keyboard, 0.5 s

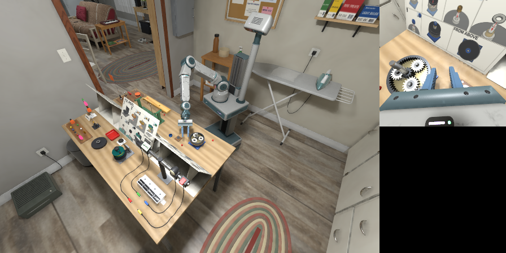R -41 914 786, 0 65 -76, -100 0 0, 30. Base. Camera 1811, -1 72 69, 100 1 0

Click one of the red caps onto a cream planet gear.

> a27 f15 s7 q7
